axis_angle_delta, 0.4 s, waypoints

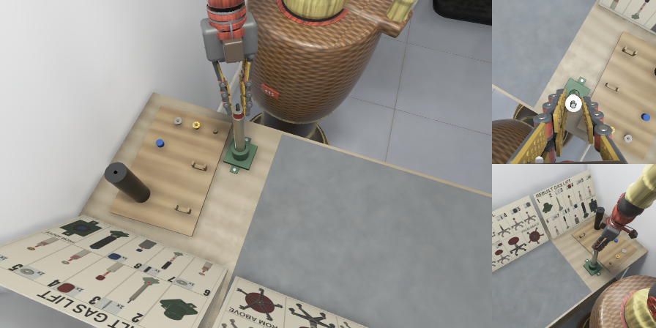R 375 21 247, 18 19 -96, 75 -66 1, 22. Camera 653 258 752, -32 -25 -92, -59 81 -1

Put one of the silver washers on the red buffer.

position: 0.0 0.0 0.0; gripper: 3.8
